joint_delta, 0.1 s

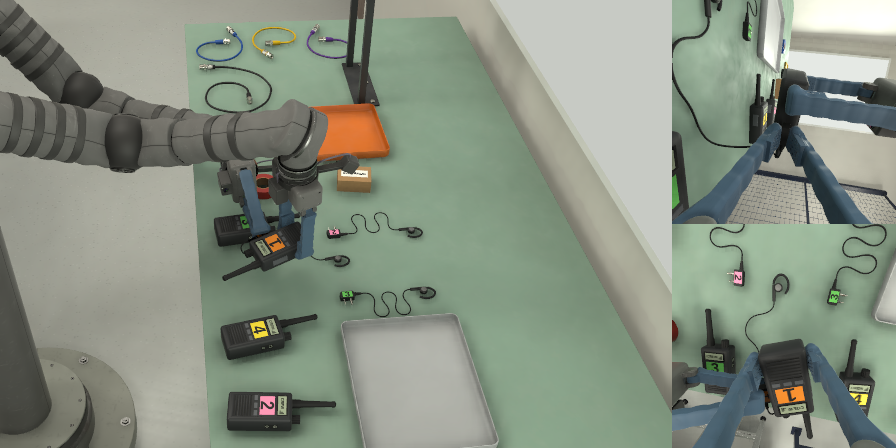R joints 56 -18 39 78 73 156 64, 622 -285 905, 3 9 -100, 28 -96 -8, 54. L joints 33 -8 -33 63 -107 61 -9, 564 -252 895, 9 -99 -12, -6 -12 99, 8. Camera 403 -1320 1911, 20 71 -68, 97 -22 6

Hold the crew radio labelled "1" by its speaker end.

R503492507500488512503490 L514492502469518514467492
